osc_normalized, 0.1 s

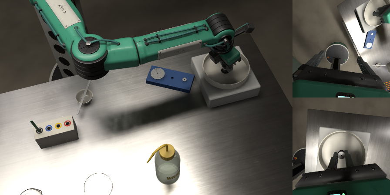R 720 -191 94, 15 22 -96, 83 -55 0, 23. L 501 -10 317, 0 0 -100, 0 -100 0, 110. Camera 863 -991 1097, -28 48 -83, 91 42 -6

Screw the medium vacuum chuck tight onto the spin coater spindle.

[0.000, -0.001, 0.000, 0.000, 0.000, 0.000, 1.00, 0.000, 0.000, 0.000, 0.000, 0.000, 0.000, -1.00]
